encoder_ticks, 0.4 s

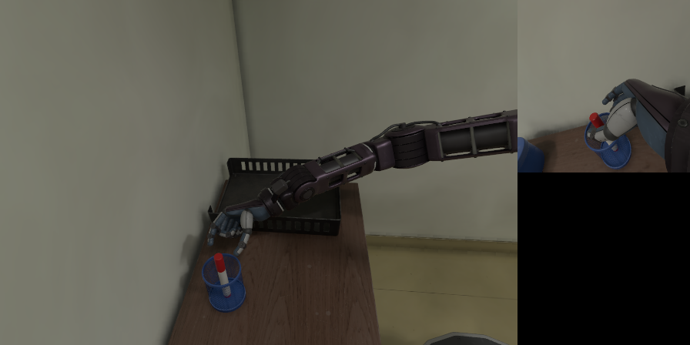R joints 66 20 -67 57 56 -20 81, 729 -5 948, 30 84 -45, 94 -34 0, 33, tips 13 8 105, 13 70 105, 5 37 62, -8 34 55, -18 32 50. Torso joints 635. Camera 554 419 1464, 16 -78 -60, -99 -14 -8
2803,2277,1280,2698,2689,1817,2975,33,13,8,105,13,70,105,5,37,62,-8,34,55,-18,32,50,635

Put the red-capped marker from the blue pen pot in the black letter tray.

2805,2222,1258,2605,2743,1862,2915,29,13,10,105,13,68,105,5,37,62,-8,34,55,-18,33,49,635
